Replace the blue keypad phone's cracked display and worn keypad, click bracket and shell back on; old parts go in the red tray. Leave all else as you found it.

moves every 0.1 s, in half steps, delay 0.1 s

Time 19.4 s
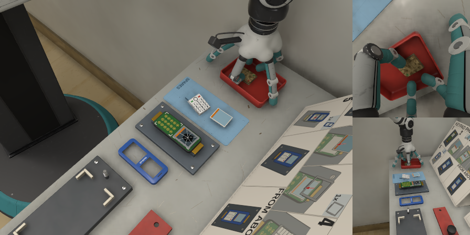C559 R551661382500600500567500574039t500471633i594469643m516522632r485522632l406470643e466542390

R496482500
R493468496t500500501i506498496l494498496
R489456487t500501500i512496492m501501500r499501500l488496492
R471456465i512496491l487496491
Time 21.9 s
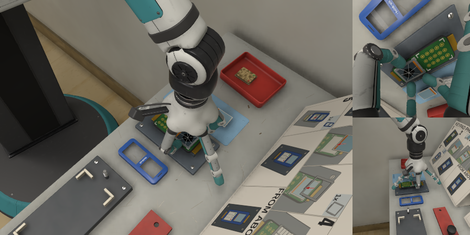C559 R513658335500600500566500575040t500473633i613463629m516523632r483523632l388464629e448524367

Rt500499499m497496500r503496500
Rt500501499m500499500r500499500
Rt500503497i498501502m499498498r501498498l502500502
Rt500506497i495502505m499498498r501498498l505501504
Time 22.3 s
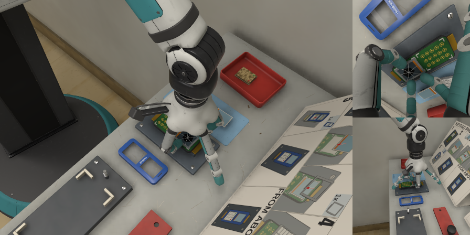C559 R514658335500600500566500575034t500473633i613463629m514520633r486520633l388464629e448524367

R497498501501500498500t500507496i494502505m498497497r502497497l506502505
R497496501505500496500i494502505l506502505
R498494499508500493500t500506497i494502505m499496498l506502505
R497490498i494502505r501496498l506502505
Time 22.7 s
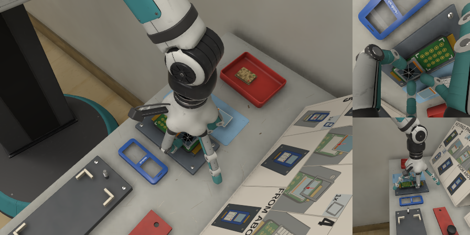C559 R513658335501600501566498575034t500474633i607465635m514520632r486520632l393465634e447524367

R497490501504500497500i494502505l506502504
Ri496501503l506502504
R496498500501500498500r501495498l506502504
Rm500496498l507502504
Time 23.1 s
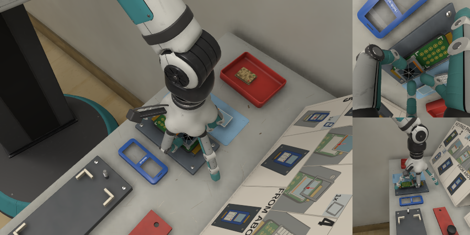C559 R514656335503600505566494575034t500474633i601467640m514520632r486521632l401468640e446523366

hold
Rt500505497r500496498
R497500501496500503500t500502499m500499499r500499499l499500499
R497502501493500505500t500499500m500501500r500501500l497499498
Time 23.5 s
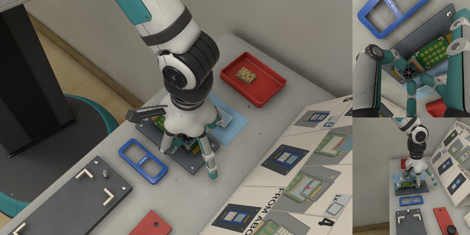C559 R513656334504600505566494575034t500474633i600467640m514520632r486520632l407470643e446523366

R499504502493500505500
R497502501495500504500m501501500r499501500
Rt500497500i504499497m503503500r497503500l494498497
R498498499i506498496l493498496
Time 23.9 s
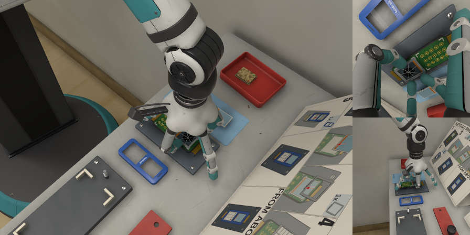C559 R513658334500600500566500575036t500473633i600467640m514521632r486521632l404469641e447524367

Rm502502501l490497493
Ri505498496l490497492
R497498501i507498494l491497493
Ri507498494l494498495
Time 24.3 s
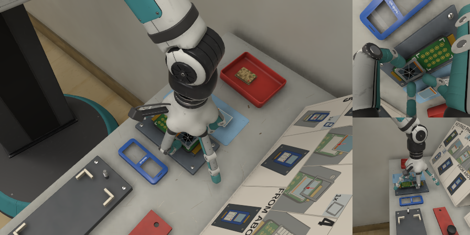C559 R513658334500600500566500575042t500471633i607465635m517524633r483524632l392465634e448524367

Rt500502500i505499495m499499500r500499501l496499497
Rt500506500m497496500r502496501
hold
R499498502t500505500i503499497m497496500r503496500
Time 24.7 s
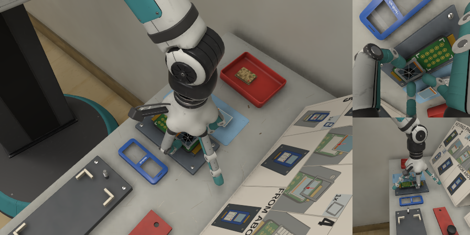C559 R513658334500600500566500575037t500474633i610465632m515522633r484522633l388464630e448524367

Rt500501499m500499499r501499499
Rt500502498i502499498m500499499l503501502
R497500501i500499500r500499499l504501504
R497496501i499500501l506502505
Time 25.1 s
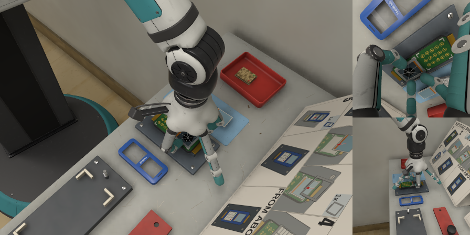C559 R513658334500600500566500575035t500475633i609465632m514520632r485521633l388464630e448524367

R497492501l506502505
R497490501i499501501l502501502
R497488501
R497490501
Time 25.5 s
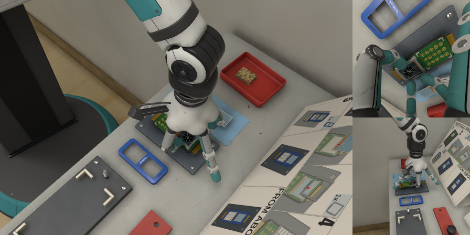C559 R514657334500600500566500575034t500475633i608465634m514520632r485520632l397467638e447523367

hold
hold
R486490508
R473482519
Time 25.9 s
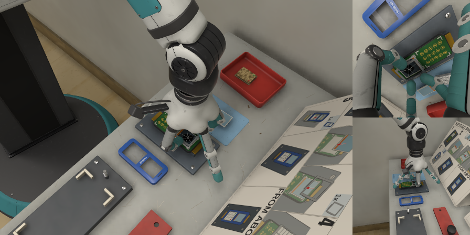C559 R513655335500600500566500575034t500475633i607465634m514520632r485520632l392465634e446522368

R459486532
R453500538499500502500
R464512528
R481518513
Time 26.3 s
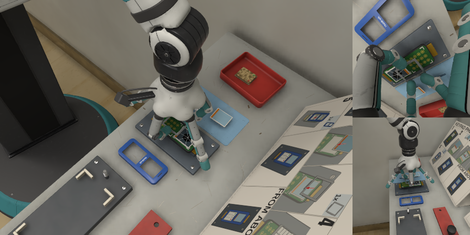C559 R505654342500600500566501575034t500475633i607465634m514520632r485520632l392465634e443517371

R491516504500500500500
R496510500
R497502501i499500500r501499499l501500500
hold
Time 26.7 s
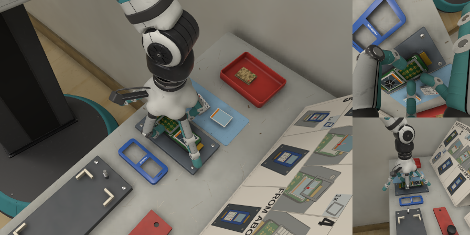C559 R504658342499600500566501575034t500475633i607465634m514520632r485520632l392465634e443518371

Ri498500501m499498499
Ri497501503l503501502
Ri498501502m499499499
Rt500501500i499500500m500499500r501500500l501500501
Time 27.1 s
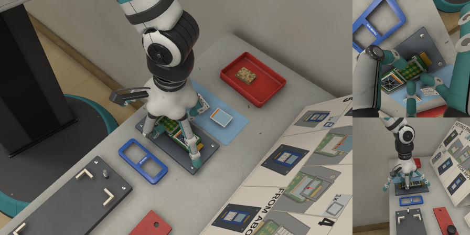C559 R504658342499600500566501575034t500475633i606466635m514520632r485521632l394466635e444518371

R497500501t500499500i500500499m500501500r500501500l498499499
Ri498501501m501501500r499501500
Rt500498500i505499496l499500499
Rt500497500i507498494m502502500r498502500l498500498
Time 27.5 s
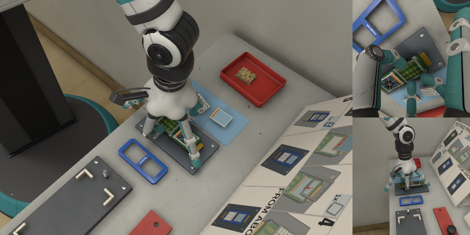C559 R504658342499600500566501575035t500474633i600468640m515521632r485521632l394465635e444518371

Rt500497500i510496492m502503500r498502500l496499496
Ri509497492r498502500l495498496
Rl496498496
Ri504499496
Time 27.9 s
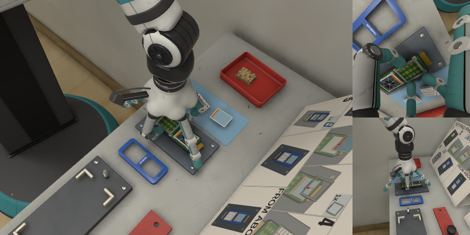C559 R504658342499600500566501575042t500471633i606466636m517524632r483523632l389464631e444518371

Rl500500499
R498496499
R497490501i505498496l498499498
R498482499l498499498
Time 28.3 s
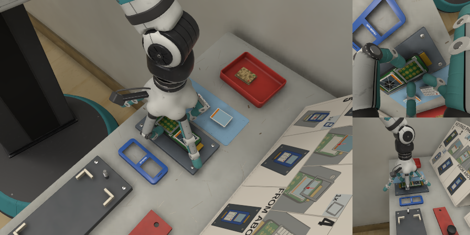C559 R504658342499600500566501575043t500471633i605466636m517524632r483524632l392465633e443518371

R511476488
R528478475i504499497
R540496465501500498500i504499496
R541514464
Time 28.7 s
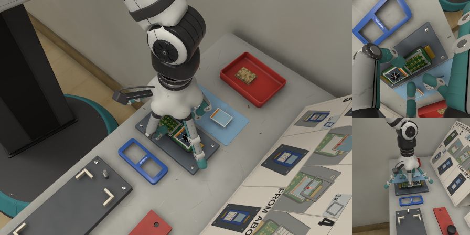C559 R507654340499600500566501575043t500471633i609464632m517524632r483524632l392465634e443518371

R525520475
R507518492
R497510501
hold
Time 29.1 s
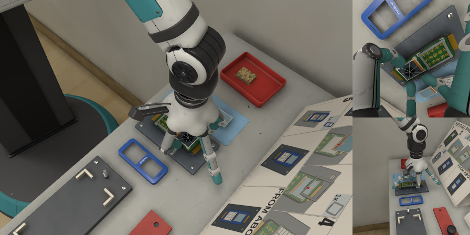C559 R513658334500600500566500575043t500471633i612464629m517524632r483524632l392465634e448524367

hold
Rt500503499m499499500r501499500l495499495
Rt500506499m497496500r503496500
hold
